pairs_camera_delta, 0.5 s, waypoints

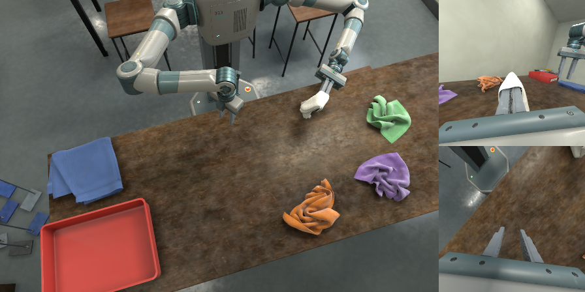R 31 -119 1195, 4 40 91, 78 57 -28, 42. L 435 -193 1227, -46 83 -33, -86 -51 -8, 4. Base. Camera 1238, -4 -40 -91

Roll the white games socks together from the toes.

R: position x=+0 y=+0 z=+0 | L: position x=-2 y=-3 z=-2 rotation rx=+9.8 ry=-15.8 rz=+7.0 grip=-4 | base forward=+0 left=+0 turn_left=+0.0
